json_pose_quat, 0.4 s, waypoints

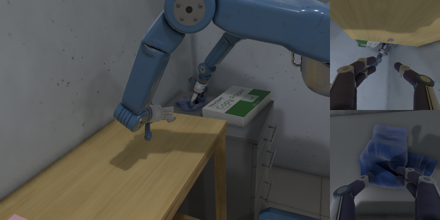R 706 -431 37, 38 -12 -92, -12 -99 8, 49, tips 0 -34 145, 12 33 146, -12 33 146. L 593 151 265, 16 -90 -41, 98 17 0, 40, tips 0 29 145, 12 -28 146, -12 -28 146. Camera 156 868 664, 46 -78 -42, -88 -46 -11
{"right": {"position": [0.706, -0.431, 0.037], "rotation": [0.051, 0.977, -0.051, 0.198], "gripper": 0.049, "thumb": [0.000, -0.034, 0.145], "index": [0.012, 0.033, 0.146], "middle": [-0.012, 0.033, 0.146]}, "left": {"position": [0.593, 0.151, 0.265], "rotation": [0.417, 0.540, 0.642, -0.349], "gripper": 0.040, "thumb": [0.000, 0.029, 0.145], "index": [0.012, -0.028, 0.146], "middle": [-0.012, -0.028, 0.146]}}

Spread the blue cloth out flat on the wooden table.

{"right": {"position": [0.710, -0.432, 0.035], "rotation": [0.052, 0.977, -0.050, 0.200]}, "left": {"index": [0.012, -0.027, 0.146], "middle": [-0.012, -0.027, 0.146]}}
